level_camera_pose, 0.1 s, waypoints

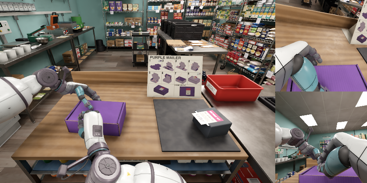R -230 389 411, -64 42 65, 20 -72 66, 0, tips 20 51 152, 26 67 155, 8 55 85. L -233 431 588, 67 70 -24, -3 -30 -95, 82, tips 18 -6 153, 30 -108 155, 6 -109 155. Base. Head 0 31. Camera 513, 0 52 85, 100 0 0
R442597353436542565520428566000t500500500i500500500m500500500 L442608397567570476497470405082t500500500i500500500m500500500 B500500500 E500500

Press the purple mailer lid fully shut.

R442597353436542564519428566001t501501499i500498499 L442609397567570477497471404078t501496500i500499500 E502501
